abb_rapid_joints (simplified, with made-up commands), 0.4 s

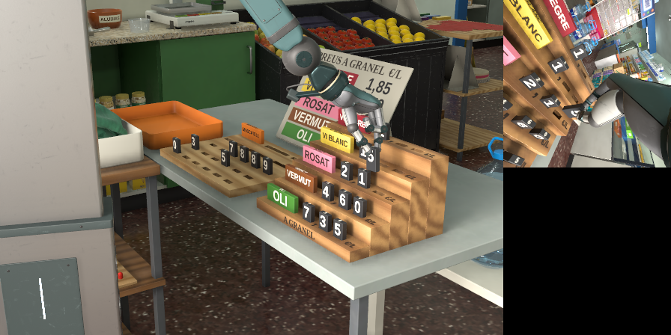R joints 98 49 95 -11 -33, -41 -657 973, -36 -19 -91, 30 -95 8, 1, tips 15 35 124, 16 57 126, 7 45 64. Torso joints 746. Base. Camera -1323 -152 1398, 93 -18 -33, -20 -98 -1
MoveAbsJ [98.2,48.6,95.2,-10.7,-33.2], v10, fine, tool0;
g_MoveTo 1.3;
Set_thumb [15.2,34.7,124.1];
Set_index [15.9,57.2,125.6];
Set_middle [6.6,44.8,64.5];
Set_torso [745.5];
Set_base [0.0,0.0,0.0];

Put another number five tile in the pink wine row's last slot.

MoveAbsJ [99.1,54.6,91.2,-13.4,-34.3], v100, fine, tool0;
g_MoveTo 0.6;
Set_thumb [16.3,41.7,122.2];
Set_index [16.9,50.1,123.5];
Set_middle [6.5,44.7,64.3];
